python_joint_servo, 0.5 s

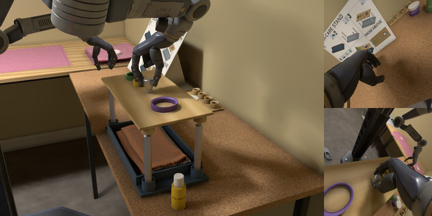R joints 65 71 -94 85 106 -97 -110, 369 -275 224, 0 0 -100, -67 75 0, 22, tips 15 27 124, 24 62 125, 6 65 126, -10 42 56, -22 42 51. L joints 10 -19 9 114 16 -60 -22, 362 260 112, 0 0 -100, -100 1 0, 34, tips 15 -22 125, 21 -71 125, 4 -72 125, -13 -72 122, -28 -74 109. Torso joints 711. Base. Camera 101 -1065 521, 33 85 -41, 93 -37 -1
right.servo_j([1.133, 1.241, -1.642, 1.479, 1.853, -1.701, -1.917])
right.gripper.move(0.022)
right.move_thumb(0.015, 0.027, 0.124)
right.move_index(0.024, 0.062, 0.125)
right.move_middle(0.006, 0.065, 0.126)
right.move_ring(-0.010, 0.042, 0.056)
right.move_little(-0.022, 0.042, 0.051)
left.servo_j([0.181, -0.337, 0.149, 1.987, 0.278, -1.047, -0.380])
left.gripper.move(0.034)
left.move_thumb(0.015, -0.022, 0.125)
left.move_index(0.021, -0.071, 0.125)
left.move_middle(0.004, -0.072, 0.125)
left.move_ring(-0.013, -0.072, 0.122)
left.move_little(-0.028, -0.074, 0.109)
torso.move(0.711)
base.move(0.000, 0.000, 0.000)

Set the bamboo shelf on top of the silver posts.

right.servo_j([1.130, 1.216, -1.658, 1.464, 1.829, -1.686, -1.934])
right.gripper.move(0.007)
right.move_thumb(0.016, 0.044, 0.119)
right.move_index(0.023, 0.054, 0.122)
right.move_middle(0.006, 0.055, 0.122)
right.move_ring(-0.011, 0.043, 0.056)
right.move_little(-0.021, 0.042, 0.051)
left.servo_j([0.181, -0.337, 0.150, 1.987, 0.279, -1.046, -0.381])
left.move_index(0.021, -0.071, 0.126)
left.move_middle(0.004, -0.072, 0.126)
